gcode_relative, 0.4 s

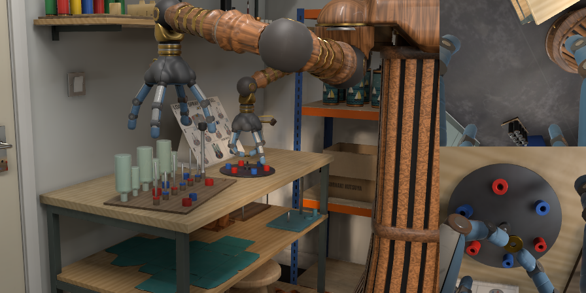R 497 -407 887, -1 0 -100, 72 70 0, 23, tips 0 -22 162, 121 0 174, 0 21 163, -121 0 174. L 503 446 1136, 0 0 -100, 0 -100 0, 195, tips 0 110 179, 110 0 179, 0 -110 179, -110 0 179. Base. Camera -25 1847 1357, 27 -95 -18, -96 -27 0

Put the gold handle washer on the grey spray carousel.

T1 G91 G1 X0.3 Y-13.4 Z-10.7 A0.0 B0.0 C0.0 S8.6
T2 G91 G1 X0.1 Y-0.3 Z0.0
